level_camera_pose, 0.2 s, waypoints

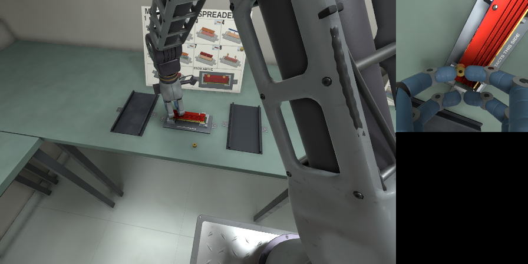R -90 506 461, 0 100 0, 33 0 -94, 8, tips 18 -13 131, 18 11 131, -18 9 131, -18 -9 131. Camera 546, 0 81 59, 100 0 0
R478626365500600500533500406008t500500500i500500500m500500500r500500500

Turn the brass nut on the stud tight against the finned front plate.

R477627365500600500533500406000t500505498i500493497m500494497r500506497
